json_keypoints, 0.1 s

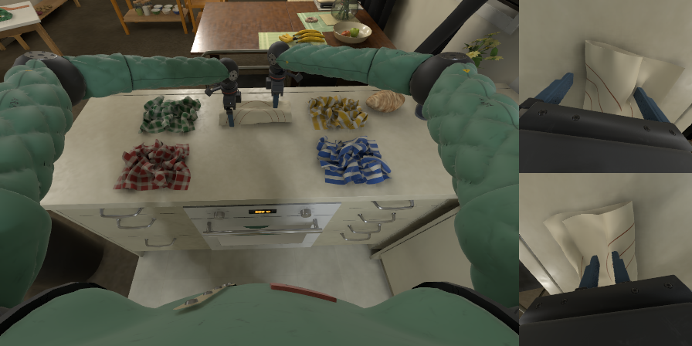R 930 -72 982, 0 1 -100, -100 0 0, 24. L 898 121 940, 0 0 -100, 100 0 0, 110. Base. Head 0 55. Camera 134 0 1583, 57 0 -82, 0 -100 0
{"right": {"points": [930.3, -72.9, 1101.8, 952.0, -72.0, 981.8, 908.3, -72.1, 981.8]}, "left": {"points": [898.3, 120.6, 1060.1, 963.0, 120.5, 939.9, 833.0, 120.7, 940.2]}, "base": [0.0, 0.0, 0.000], "head": [-0.002, 0.959]}

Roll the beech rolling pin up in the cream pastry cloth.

{"right": {"points": [930.0, -73.1, 1099.6, 951.9, -72.3, 979.6, 908.2, -72.3, 979.6]}, "left": {"points": [897.5, 121.1, 1057.9, 962.3, 121.1, 937.8, 832.3, 121.2, 938.0]}, "base": [0.0, 0.1, 0.000]}
